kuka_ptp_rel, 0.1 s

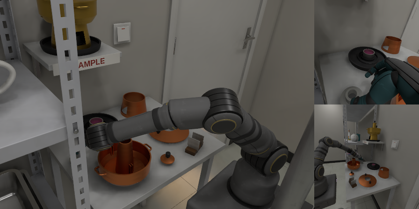R joints -73 42 -33 84 -35 48 144, 520 328 872, 51 29 -81, 50 -87 0, 33, tips 13 8 105, 13 71 105, 5 37 62. Torso joints 442. Base. Camera -100 656 1427, 59 -64 -49, -71 -70 7

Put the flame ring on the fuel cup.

PTP_REL {A1 0.26, A2 0.71, A3 0.10, A4 -0.31, A5 0.10, A6 -0.34, A7 0.21}
GRIP(33.4)
